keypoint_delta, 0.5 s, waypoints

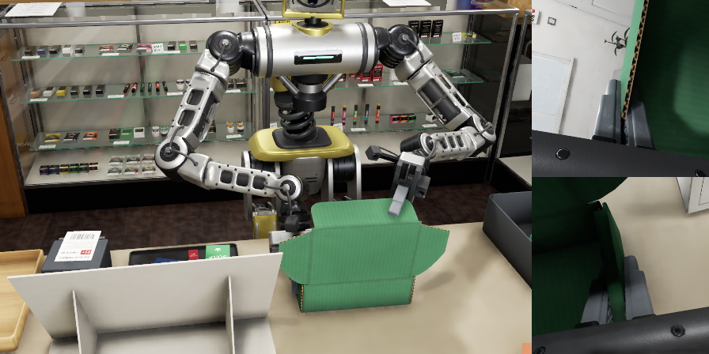R 73 787 984, 7 83 -55, -99 0 -12, 9. L 248 594 970, -40 23 -89, -3 97 26, 2. Base. Camera 818, 0 47 88, 100 0 0

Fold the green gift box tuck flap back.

R499503500515500504485500499 L527469515496578539501501490 B500500500
